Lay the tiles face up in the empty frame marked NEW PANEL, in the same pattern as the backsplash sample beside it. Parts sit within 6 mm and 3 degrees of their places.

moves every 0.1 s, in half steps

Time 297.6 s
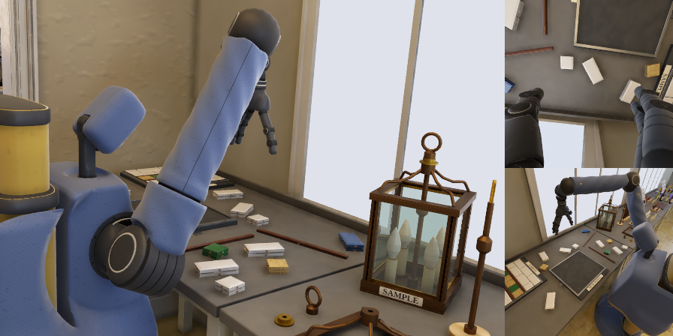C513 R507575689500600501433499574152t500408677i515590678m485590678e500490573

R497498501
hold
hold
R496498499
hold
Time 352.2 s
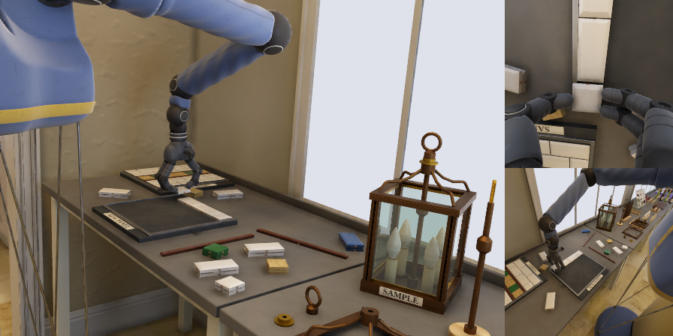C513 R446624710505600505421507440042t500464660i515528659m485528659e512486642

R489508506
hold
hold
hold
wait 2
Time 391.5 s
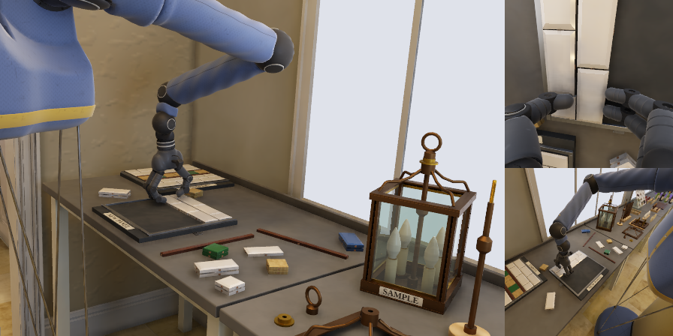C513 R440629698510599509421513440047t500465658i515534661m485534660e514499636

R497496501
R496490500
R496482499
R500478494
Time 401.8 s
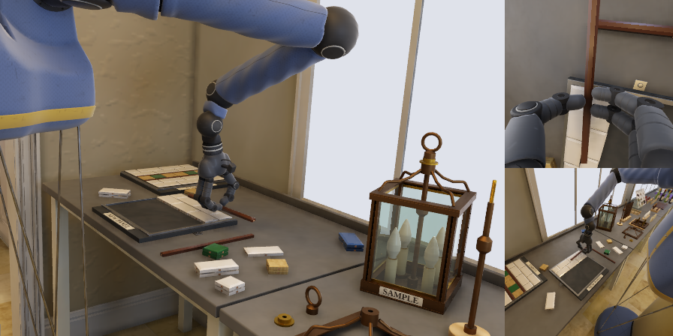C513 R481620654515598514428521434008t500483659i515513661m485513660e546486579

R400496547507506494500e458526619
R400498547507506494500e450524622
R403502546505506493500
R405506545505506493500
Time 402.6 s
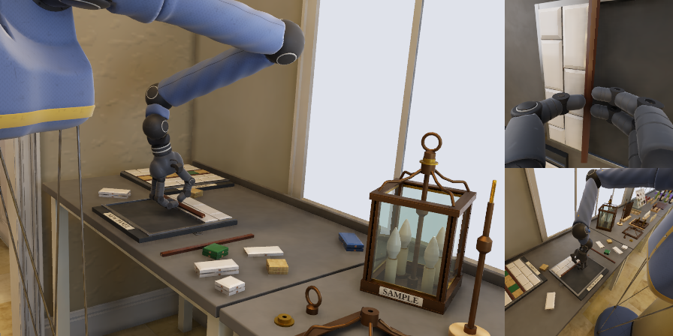C513 R448624670525595519425532442008t500483659i515514661m485514661e521493630

R488506504
R496502500
hold
hold
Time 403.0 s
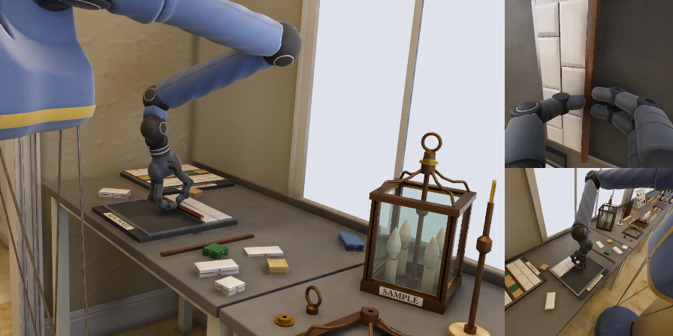C513 R447625671526595519425532443008t500483659i515514661m485514661e519494632

R496496500
hold
hold
hold
R494498500504500501500
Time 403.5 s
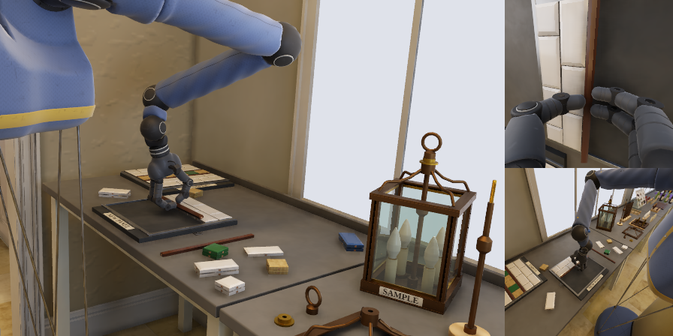C513 R447625671526595519425532442008t500483659i515514661m485514661e518494632

R491500501506500502500
R493504502506500502500
R495506502504500501500
R496508500
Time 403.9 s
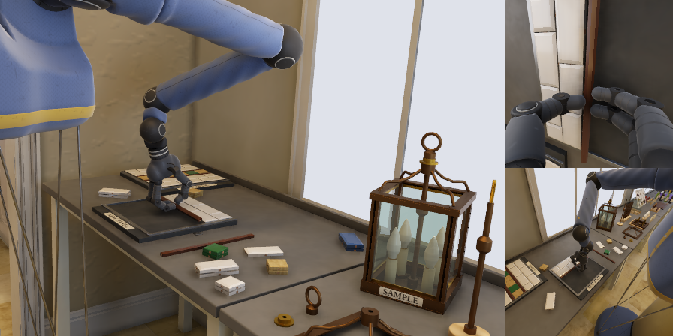C513 R446627671524594522424533444008t500483659i515514661m485514661e519496630

R496506500502500501500
R496504500
R498502499
R500500496
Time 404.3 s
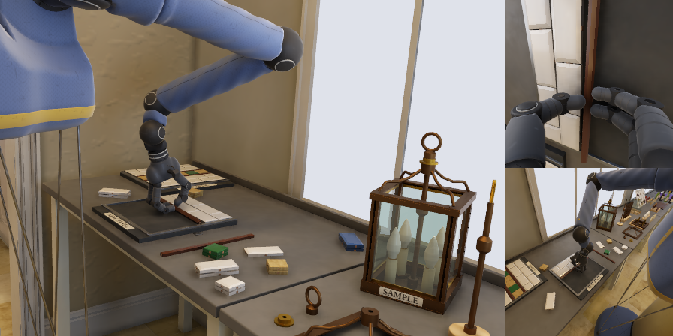C513 R446628671524594523424533444008t500483659i515514661m485514661e520497630

R503498493
R504496491
R503496493
R500500496496500499500
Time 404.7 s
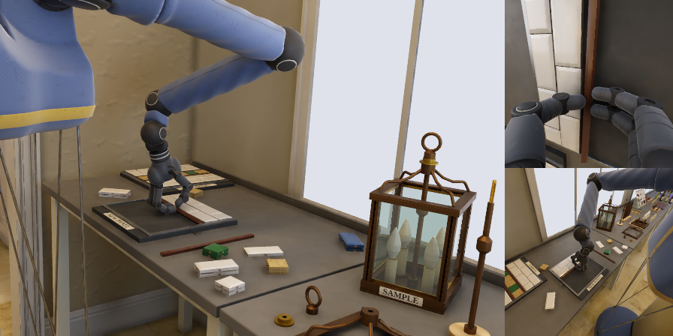C513 R447628670524594523424533444008t500483659i515514661m485514661e521497628

R497504497493500495500
R496502499
hold
hold
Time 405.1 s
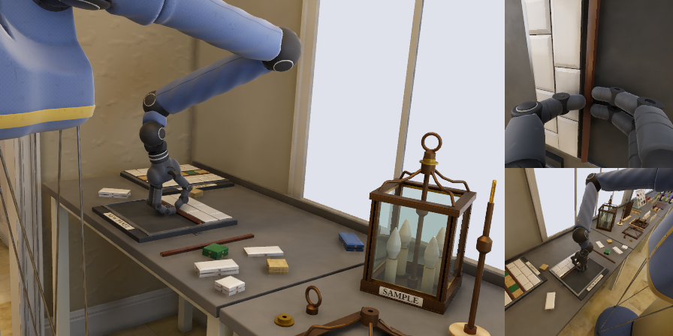C513 R447629670525595520425533443008t500483659i515514661m485514661e519497631

hold
R498498499
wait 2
Rt500506496i500495497m500496498
Rt500502499i500498499m500499499
Rt500499500i500501500m500501500
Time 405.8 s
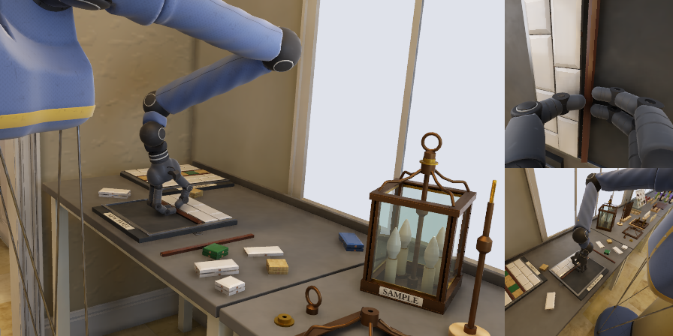C513 R447629670525595520425533443008t500483659i515514661m485514661e519498631

Rt500498500i500502500m500502500
Rt500496500i500504500m500504500
Rt500497500i500504500
Rt500499500
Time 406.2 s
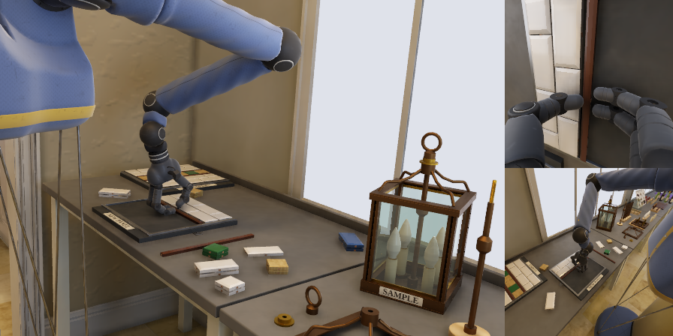C513 R447629670525595520425533443015t500480659i515517661m485517661e519497631

Ri500502500
R498498499i500502500
R503498503
R506498507m500501500
R508498507
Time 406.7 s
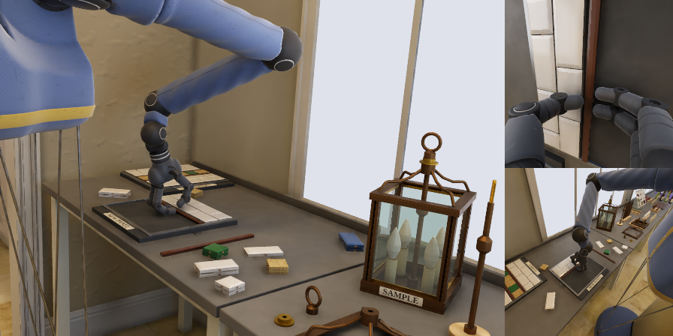C513 R448629671525595520425533443016t500480659i515519661m485518661e519497630

R508498507
R504498506
R503498503
Ri500499500m500499500
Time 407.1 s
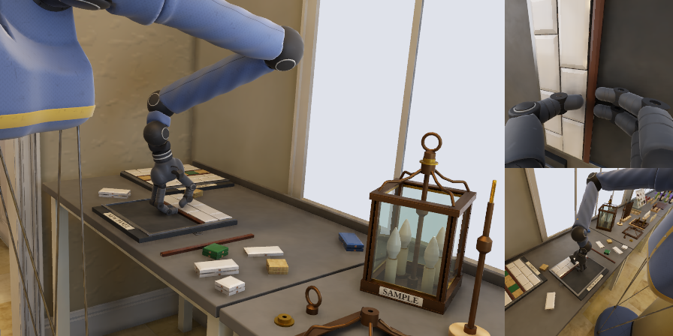C513 R449629672525595520425532443016t500480659i515519661m485519661e520497629

R498494499
R496488499
R496482499
R500478496500502500500
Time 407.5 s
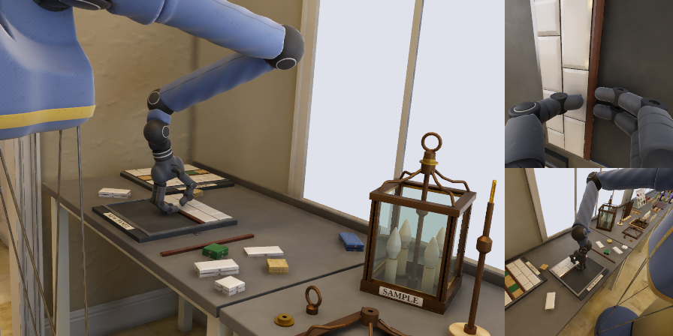C513 R450627672525595520425533443016t500480659i515518661m485518661e520496629

R506476490497506501500e514478491
R516474476497508503500t500501500
R525474463496510505500
R541478445495512507500m500499499
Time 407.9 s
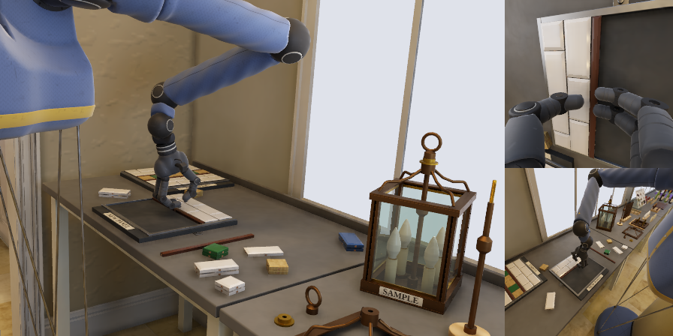C513 R453622667524595517421530447015t500481658i515518661m485518661e525491624

R551482430495512507500i500499499
R560488418495512507500e564480392
R562494413495512507500e562482380
R565496411496512505500e560486369
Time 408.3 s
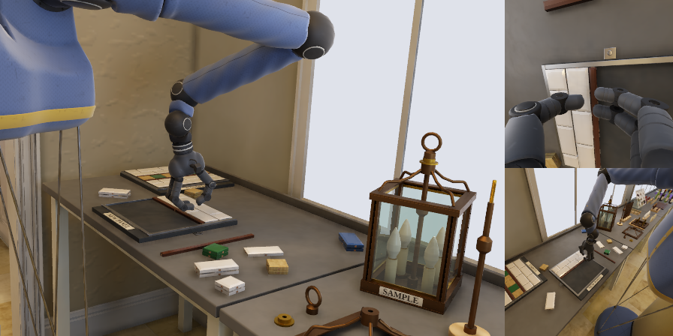C513 R466620650520597512415524453014t500481659i515518660m485517660e538487603

R564498413496512505500e555488360
R565498411495512507500e548484351
R565498411497512507500e540480344
R565498411497512507500
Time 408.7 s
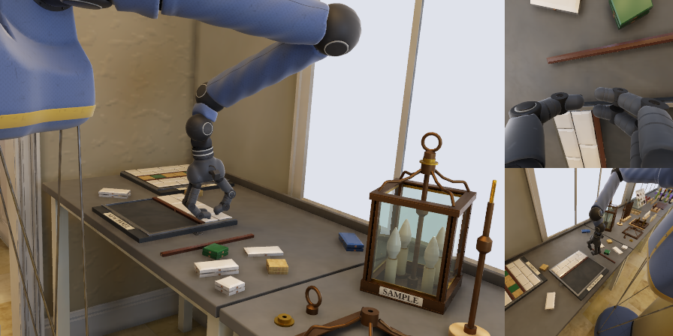C513 R481620630517598508410518461014t500481659i515518660m485517660e547484572

R565498411497512507500
R567496412498512506500
R565496411498512506500e501476344
R565498411497512507500e491474348
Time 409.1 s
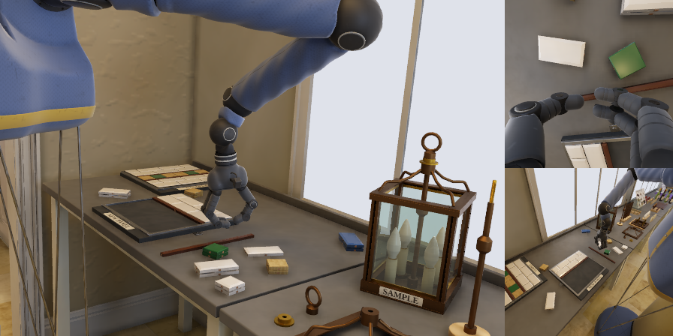C513 R496620611512599505406513469014t500481659i515518660m485517660e550479538

R566498414497512507500e484476348
R567498412497514507500
R565498411498512506500
R564502413498512506500
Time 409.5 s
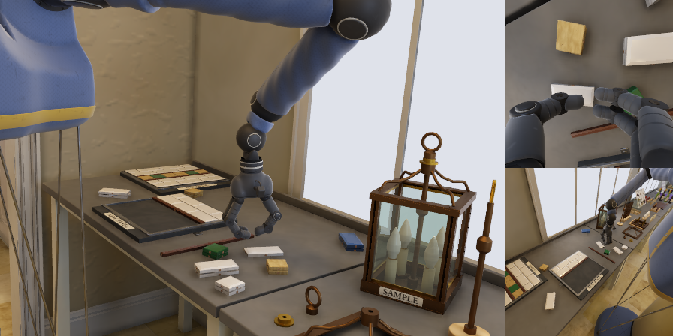C513 R511620591507600502403507477014t500481659i515518660m485517660e545475507

R563508417500512506500
R553516431499512508500
R542520441498512506500
R528520462499508504500
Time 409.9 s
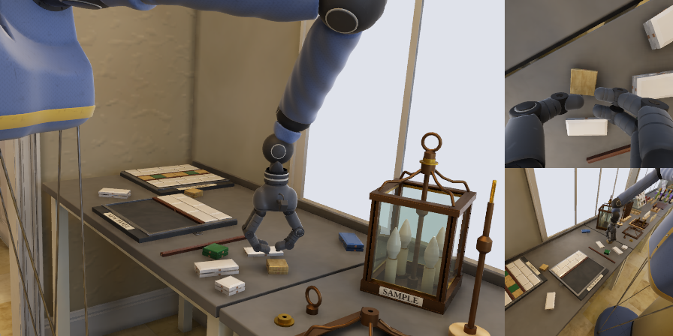C513 R523624575501600501401502486014t500481659i515518660m485517660e538473489

R515516478499506502500
R506508490
hold
R498498499500500500500
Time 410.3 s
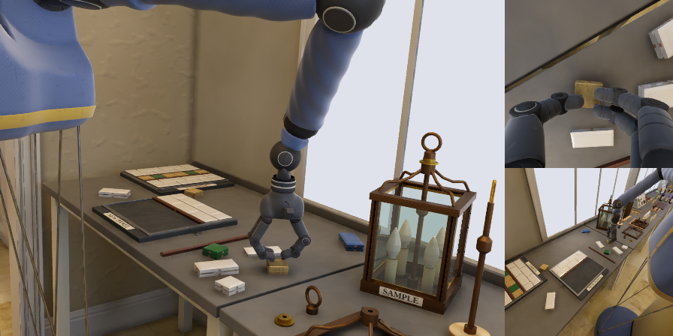C513 R525627572500600501401500489014t500481659i515518660m485517660e537473487

hold
hold
R496496500
hold
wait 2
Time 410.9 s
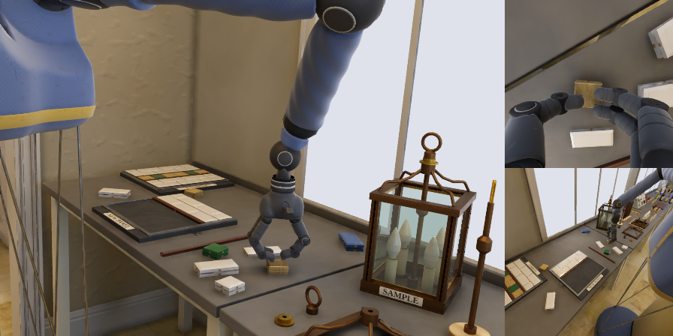C513 R525627572500600501401500489014t500481659i515518660m485517660e537473487

R498504499t500491500i500509500m500509500
R497508501t500483500i500517500m500517500
R497506501t500481505i500519505m500519505
hold
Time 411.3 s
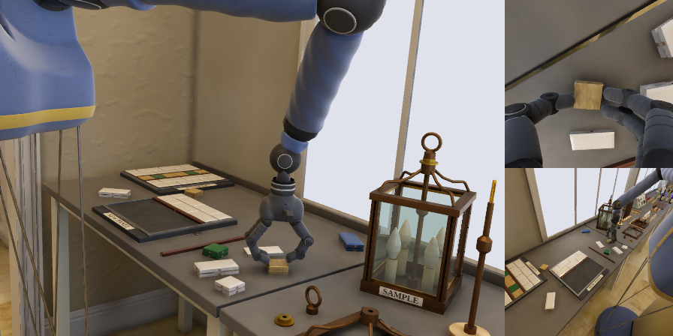C513 R525628572500600501401500489048t500464661i515534663m485534663e537474488

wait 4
Rt500501499
Rt500501500
hold
Rt500499500
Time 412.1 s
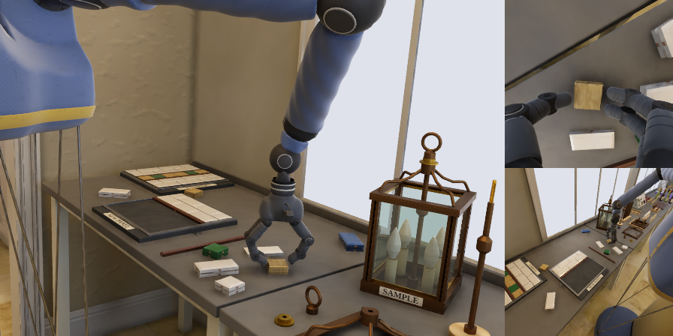C513 R525628572500600501401500489054t500461664i515538665m485537665e537474488

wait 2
R498500499
R498504499
R497506501
hold
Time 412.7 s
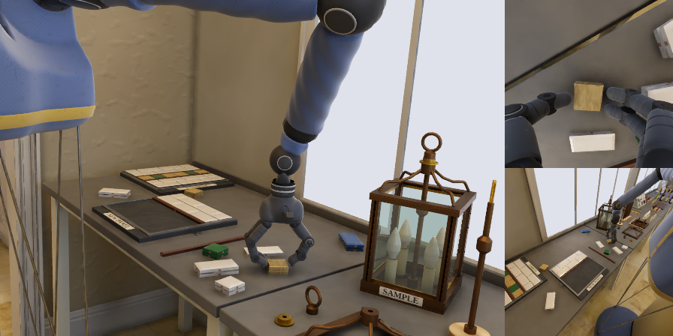C513 R525629572500600501401500489055t500460663i515538665m485537665e538474489

R498500499
hold
hold
hold
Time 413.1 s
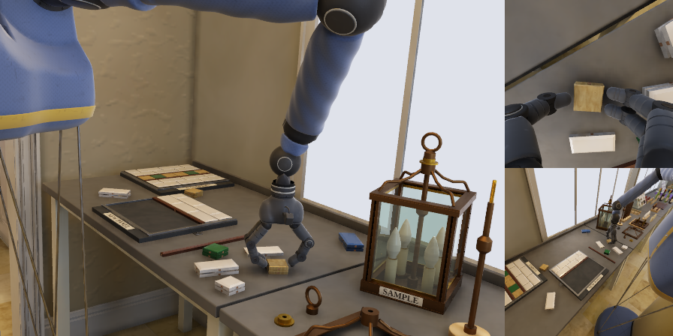C513 R525630572500600501401500489055t500460663i515538665m485537665e538474489

R498502499t500505495i500495495m500495495
R501506498
Rt500504496i500495496
Ri500497499m500497499
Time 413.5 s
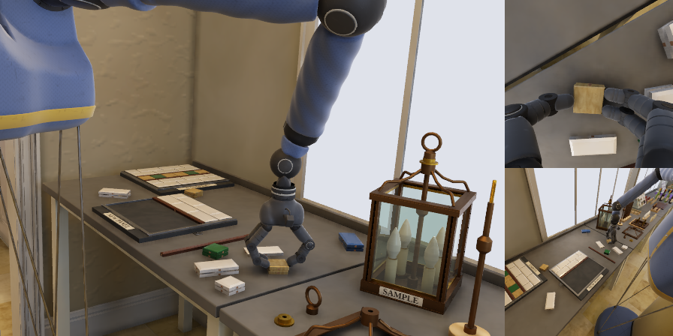C513 R526631572500600501401500489045t500465658i515533660m485533660e538475489

Rt500501500i500495500m500495500
Rt500502500
Rt500498502i500501500m500500499
Rt500502500i500499499m500499499
hold
R498496499i500497499m500498499
Rt500502499
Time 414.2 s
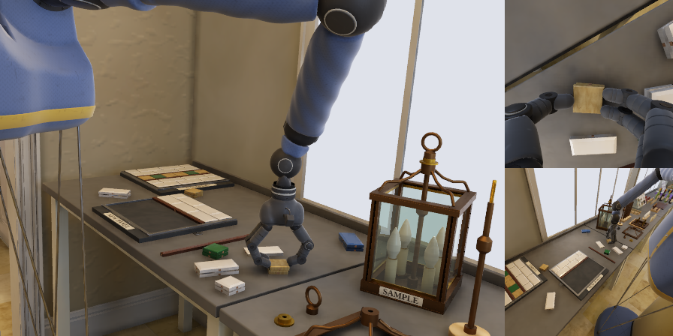C513 R526631572500600501401500489042t500465659i515530660m485530659e538474489

R496496500m500498500
R496496500t500502499
R498494499t500503499m500497500
R498494499t500504498i500497499m500497499
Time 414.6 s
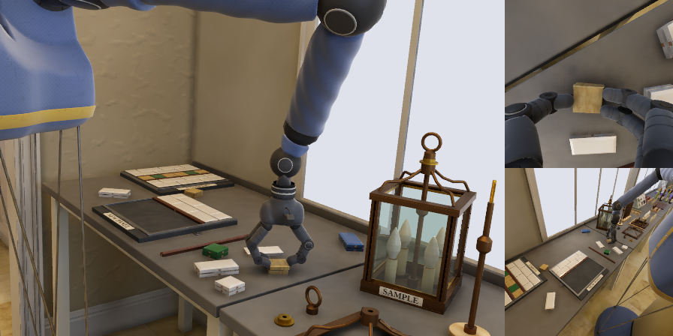C513 R526630572500600501401500489042t500465659i515530660m485530660e538474489

R498494499
R497490501t500505497m500496498
R496484500i500496499
R492476503498498499500t500506497m500495498
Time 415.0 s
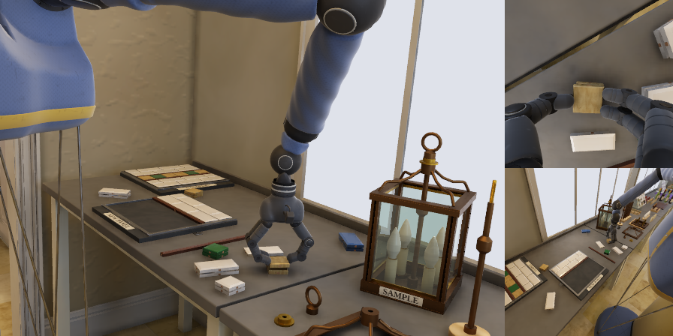C513 R525628572500600501401500489042t500465658i515530660m485530660e537474488

R488470508499494497500i500495499
R479466520501490496500
R468466533501488496500
R451470548500486496500
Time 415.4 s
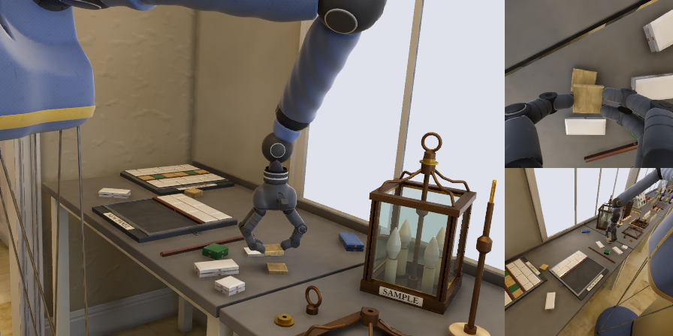C513 R520622578503600501402503481042t500465658i515530660m485530660e538474489

R440478560500486496500
R432486570500486496500
R428490575501484496500
R425494576501484498500e530516604
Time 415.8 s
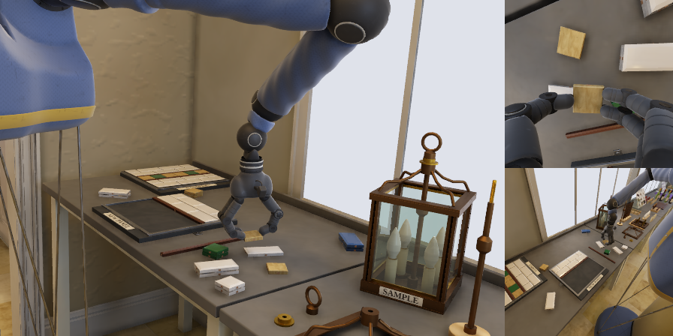C513 R506619593505600502405506470042t500465658i515530660m485530660e544477506

R423496575501486498500e526516620
R423496577501486496500
R425496576501486496500
R425496576501486496500
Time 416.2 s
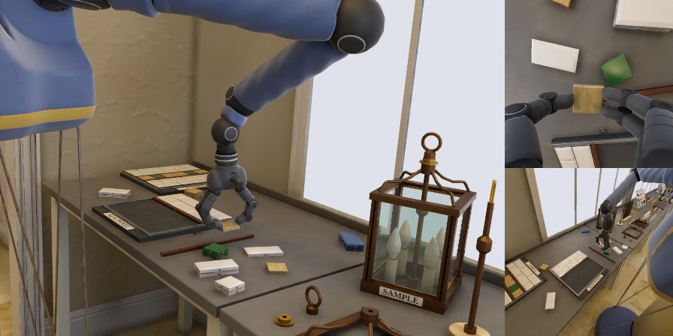C513 R490619610508600504409508460042t500465658i515530660m485530660e549482534

R425498576501486496500e500522631
R423498575501484496500e493522633
R425498576501484496500e489520627
R426502574503486497500e480520621
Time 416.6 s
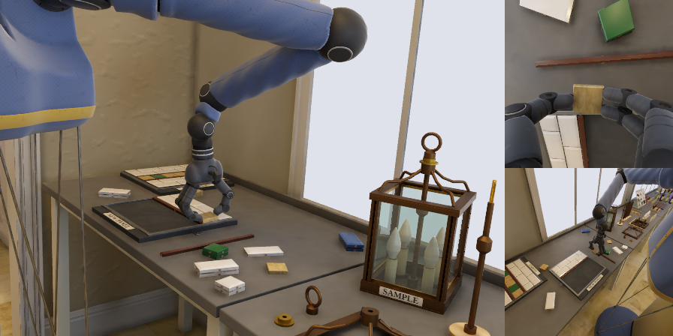C513 R474620628510599506414511450042t500465658i515530660m485530660e548487565

R430504569503486497500
R438512560501486496500
R451516549501486496500
R465516534503490497500
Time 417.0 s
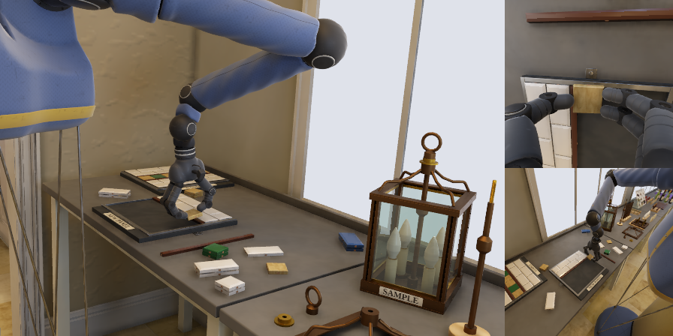C513 R462623640512599508420514442042t500465658i515530660m485530660e542492589

R478514517503494499500
R489508506
R497500503
hold
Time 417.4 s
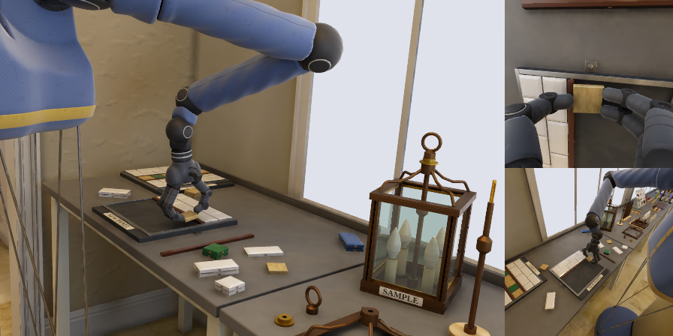C513 R460625642512599509421515440042t500465658i515530660m485530660e540495593

hold
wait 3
R496504499500498500500
R497512497
R499514497499500502500
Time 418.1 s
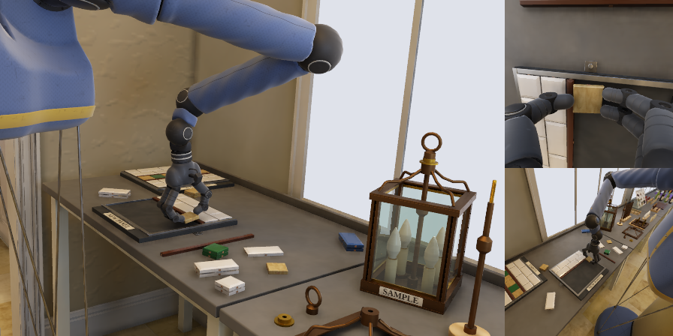C513 R460626642511599509422515440042t500465658i515530660m485530660e540496592

R498510499
R496506499
R496504499e501498498
R499500497e502496494
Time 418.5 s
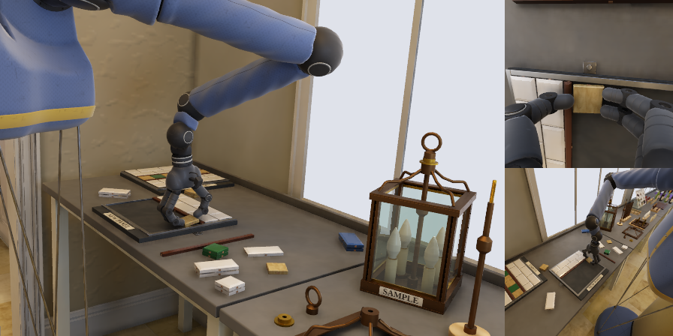C513 R460629641511599509421514440042t500465658i515530660m485530660e540497592

hold
R500498496
R499498497
hold
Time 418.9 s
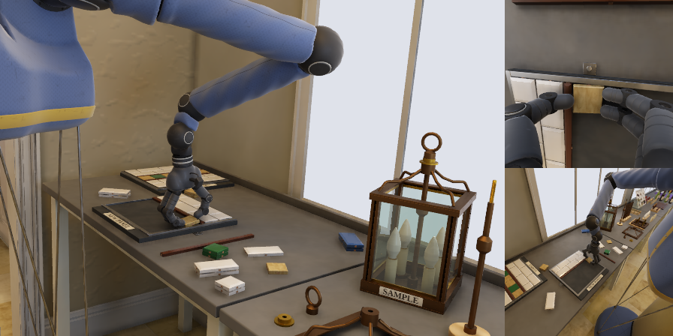C513 R461629641511599509421514440042t500465658i515530660m485530660e540497591

hold
Rt500504499i500497499m500497499
Rt500501500i500499500m500499500
R499496502t500499502i500502500m500502500
R503496503t500499501
R505496504i500503500m500503500
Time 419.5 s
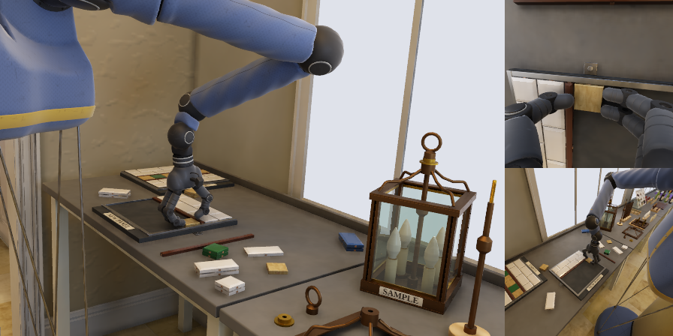C513 R461629641511599509421514440044t500465660i515531660m485531660e540496591

R503498503t500501498i500503500m500503500
R501498503
R499496502t500500499
R496490500
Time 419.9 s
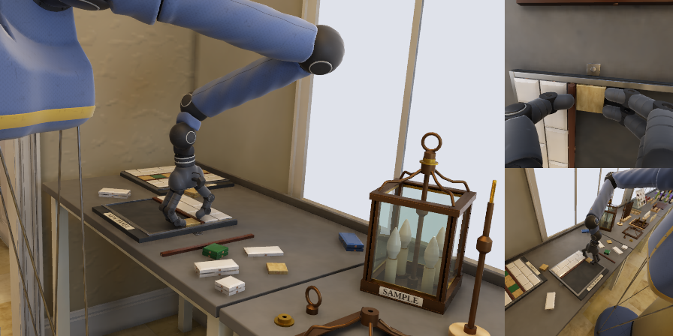C513 R462629642511599509421514440046t500466658i515534660m485534660e541496590

R496484499
R497480497
R500478494498498499500
R505476483497494501500
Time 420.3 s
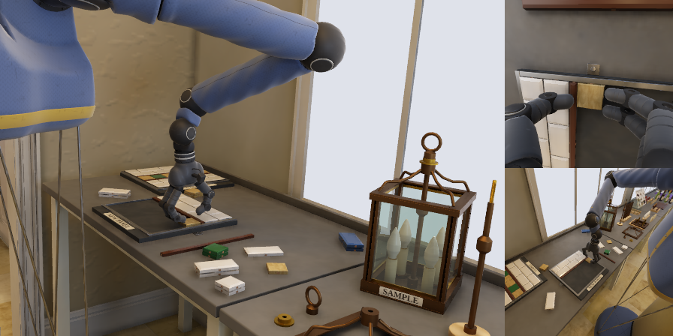C513 R462625641511599509422514439046t500465658i515534660m485534660e541494590

R510476469497490503500
R518478453496488505500
R526482439496488505500e527476410
R534486425497488503500e527476392
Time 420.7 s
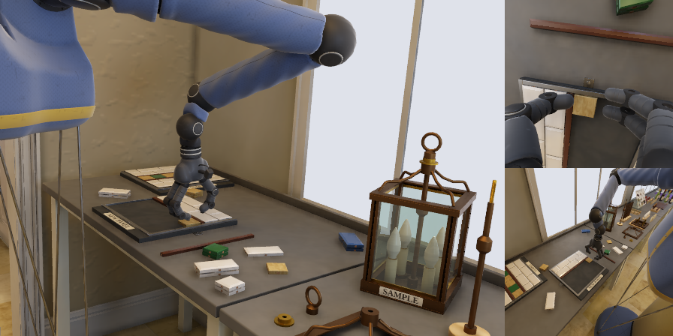C513 R467621632507600507427510433046t500465658i515534660m485534660e546489576

R537490418497488503500e524478378
R538496414496488505500
R538498414496488505500
R537500416495488502500
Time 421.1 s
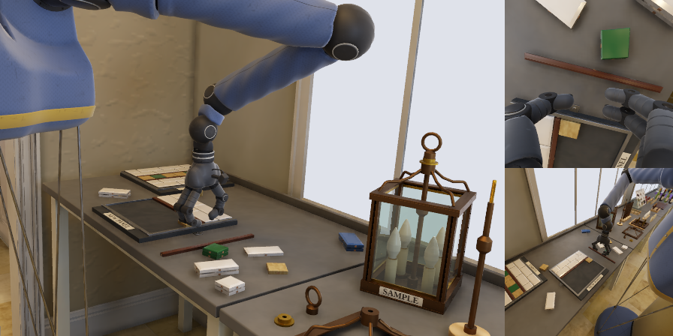C513 R475620613504600505433506426046t500465658i515534660m485534660e549486550

R537504418495488502500
R534512425495488502500
R529518436497490503500e490488410
R520520454497492503500
